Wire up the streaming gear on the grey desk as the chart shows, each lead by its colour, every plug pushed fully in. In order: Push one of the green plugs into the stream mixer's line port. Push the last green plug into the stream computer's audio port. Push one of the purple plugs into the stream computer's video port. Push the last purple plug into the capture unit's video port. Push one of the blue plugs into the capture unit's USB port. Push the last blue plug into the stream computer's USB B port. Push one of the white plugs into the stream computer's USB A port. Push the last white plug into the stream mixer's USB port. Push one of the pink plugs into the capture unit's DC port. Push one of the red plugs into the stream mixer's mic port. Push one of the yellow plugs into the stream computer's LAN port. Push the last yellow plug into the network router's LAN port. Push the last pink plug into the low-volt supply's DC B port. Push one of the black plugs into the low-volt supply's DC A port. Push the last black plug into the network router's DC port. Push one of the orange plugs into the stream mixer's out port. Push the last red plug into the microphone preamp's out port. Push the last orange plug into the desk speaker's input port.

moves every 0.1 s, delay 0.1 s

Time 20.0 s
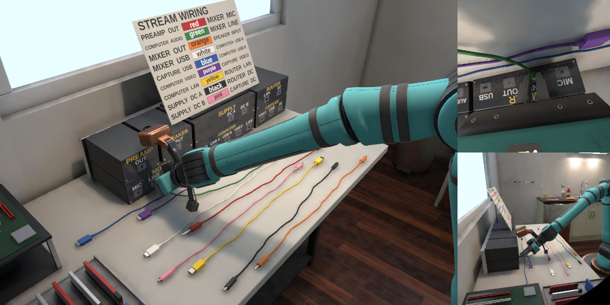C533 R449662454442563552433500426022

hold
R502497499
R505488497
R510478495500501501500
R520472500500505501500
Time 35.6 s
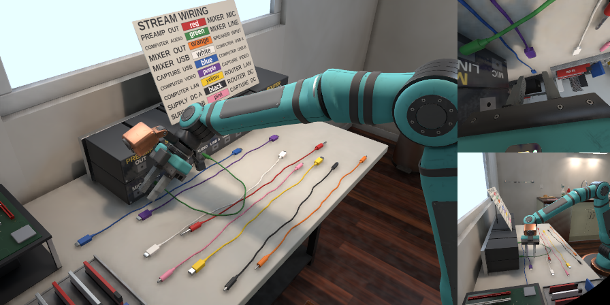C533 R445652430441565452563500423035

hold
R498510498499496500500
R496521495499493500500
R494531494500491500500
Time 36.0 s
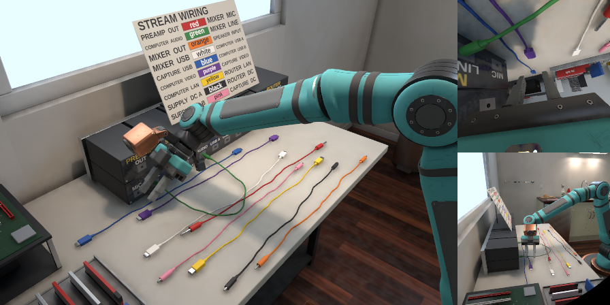C533 R444655429442564449566500425035

R495532495500492500500
R498526496
R500519498
R501511499
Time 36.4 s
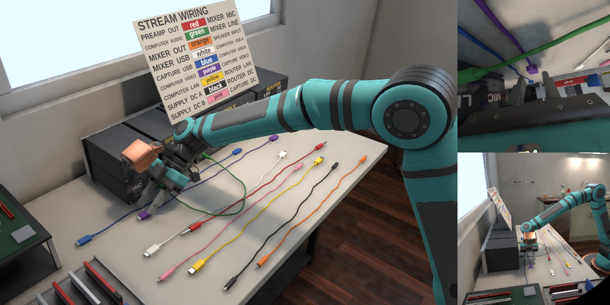C533 R443665428446564446571500430035

R501505500
hold
hold
R501499500500500500465
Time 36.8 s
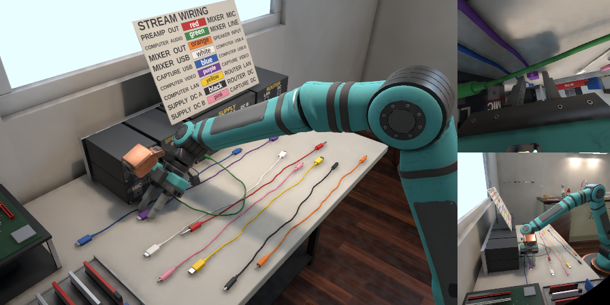C533 R443667428446564445571500430035

hold
hold
hold
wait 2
R502487501500502500500
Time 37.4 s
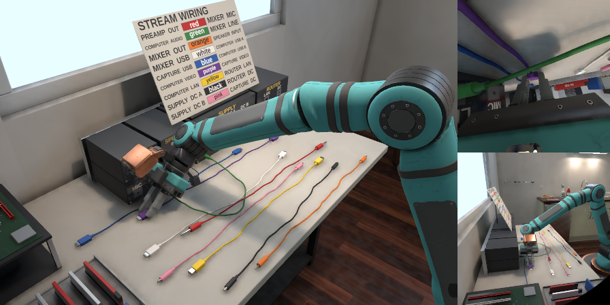C533 R443667428446564445571500430020

R504475503500506500500
R514467512500511500500
R525467522501515501500
R537474534500519501500
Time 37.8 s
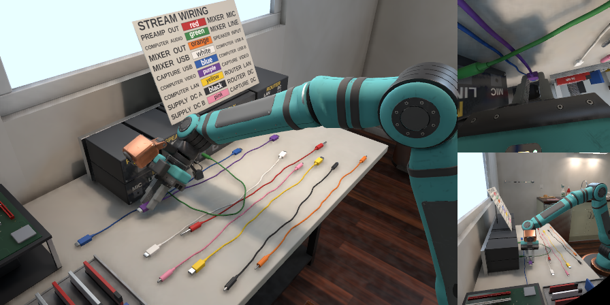C533 R446658432441564451564500423020

R545480541500522500500
R550484546500523500500
R552486548501524500500
R553488549501524500500
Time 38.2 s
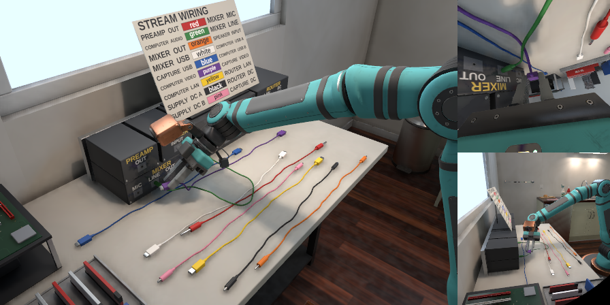C533 R462652446430564468542500409020

R553489550501525499500
R552491551501525499500
R551493552501525500500
R550496553501525500500
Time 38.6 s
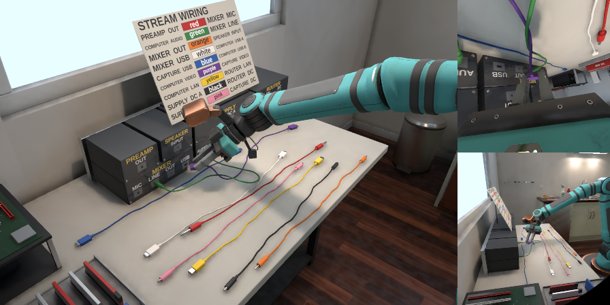C533 R479650464424564489514500401020

R550499554501525500500
R548501556501525500500
R547504557501525500500
R546506557501525500500
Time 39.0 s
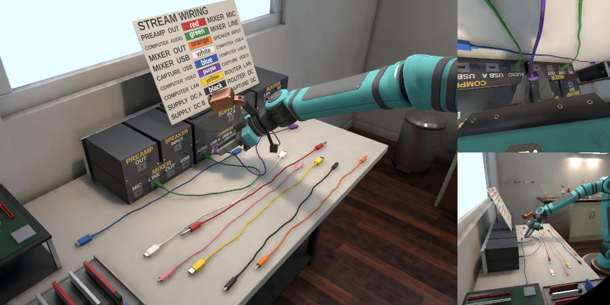C533 R496650483423563511485500401020

R546507558500525499500
R545508558500525499500
R544510558501525499500
R538512555501524500500
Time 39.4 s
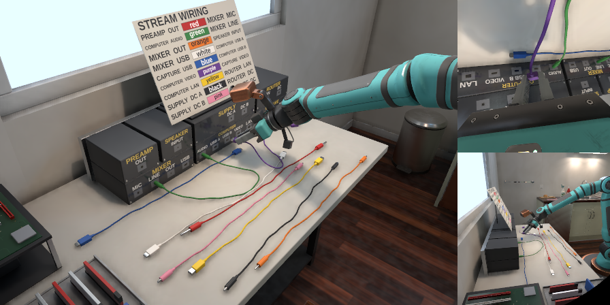C533 R511653503430564532458499409020

R530514550501523500500
R514518539501520500500
R500520529501516499500
R491516519501511499500
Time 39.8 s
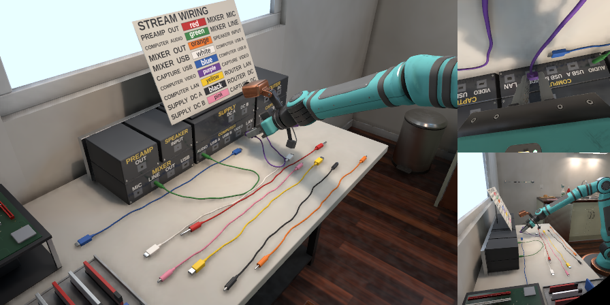C533 R517659517439564548438499422020

R489510512
R491504507501503500500
R494500503
hold
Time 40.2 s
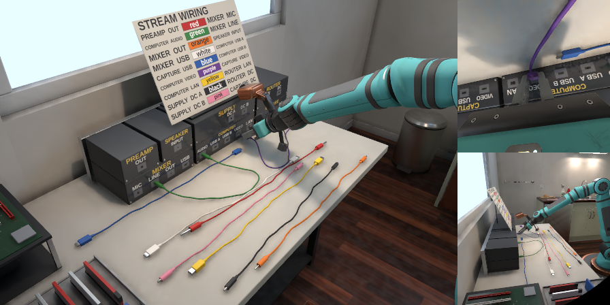C533 R514662521443564552433500426020

R499499500
hold
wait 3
R499499498
hold
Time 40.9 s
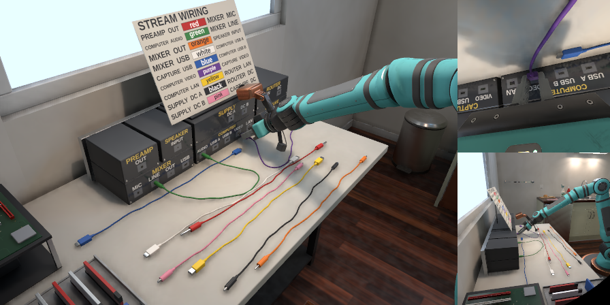C533 R514662521443563552433500426020

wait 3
R500498499
R499498500
R498498501
R497499501
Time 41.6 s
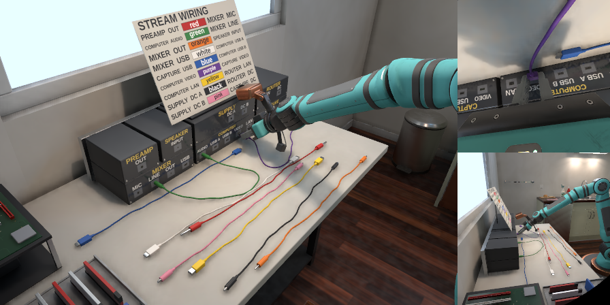C533 R514662521443563552433500426020

R496499502
R496498503
R495498504
R494498505
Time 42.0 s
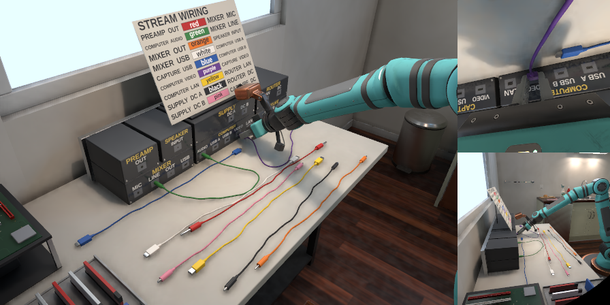C533 R512662522443564552433500426020

R493498506
R492498506500500501500
R493498506
R495498503
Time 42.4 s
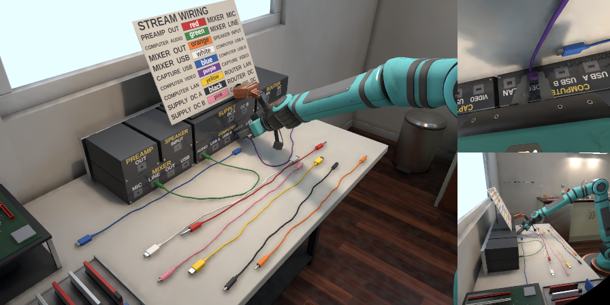C533 R511662524443564551433500426020

R498498501
R500498499
R501498498
hold
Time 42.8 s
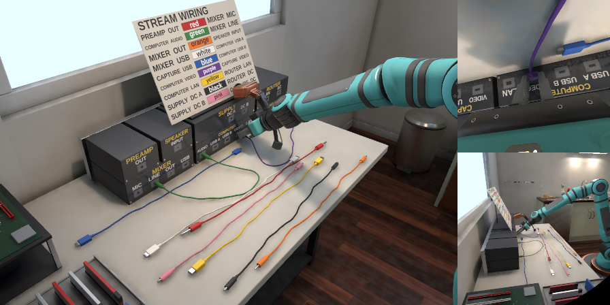C533 R511662524443564551433500426020

hold
hold
R500498498500500500512
hold
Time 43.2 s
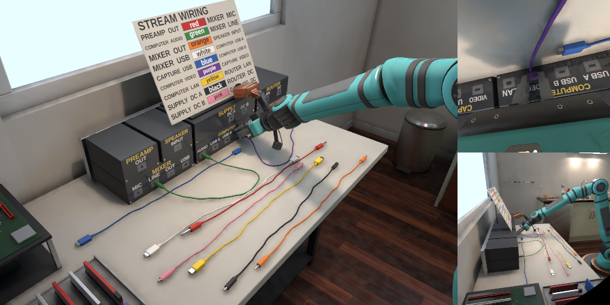C533 R511662524442564551433500426021

hold
hold
R502493498
R506483495
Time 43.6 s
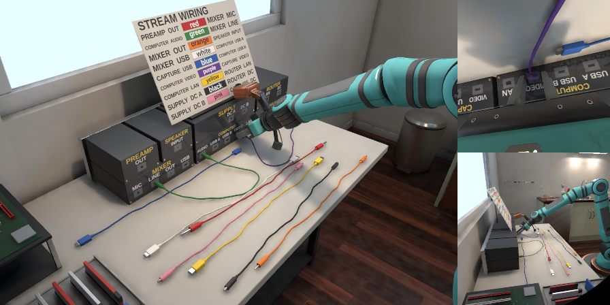C533 R511661523442564551433499426032

R510475492501498500500
R513473491501494500500
R514479492500488500503
R515487495500482500500
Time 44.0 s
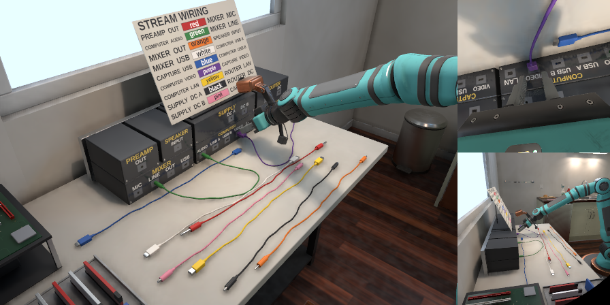C533 R515654521440563548438500422035

R516493496500478500500
R516496497500476500500
R517496497500476500500
R517496497500475500500
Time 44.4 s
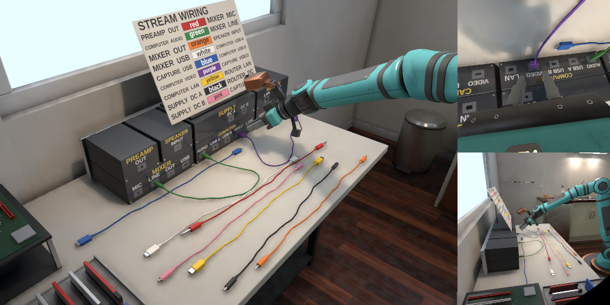C533 R520652520429564531460500408035

R517497497499475500500
R517498498499475500500
R517498497499475500500
R517497497500475500500
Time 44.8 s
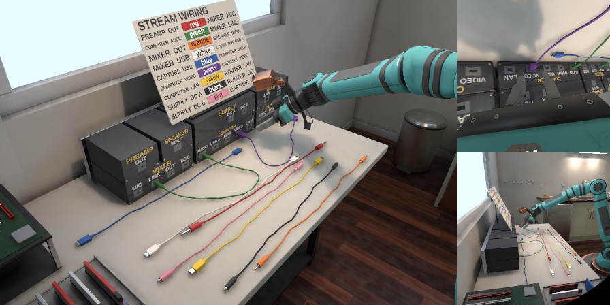C533 R526652519423564509488500401035

R517498497500475500500
R517497497500476500500
R517498497499476500500
R517498497499475500500
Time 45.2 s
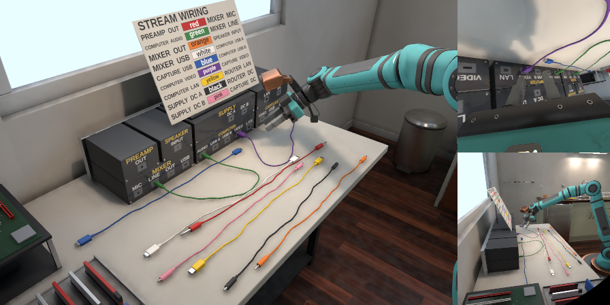C533 R532651519424564488516501401035

R517498497499475500500
R517498497500475499500
R518497497500475499500
R517497497500475499500
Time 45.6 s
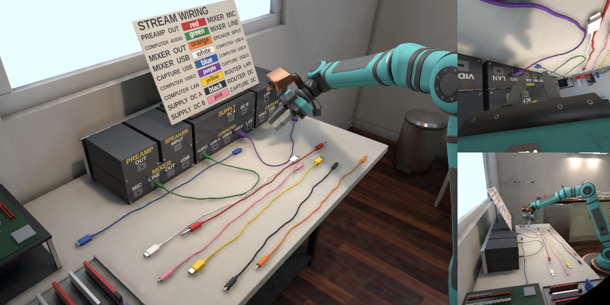C533 R538651518431564467544501410035

R517498497499475500500
R517498497499475500500
R518498497499475499500
R518497498500475499500
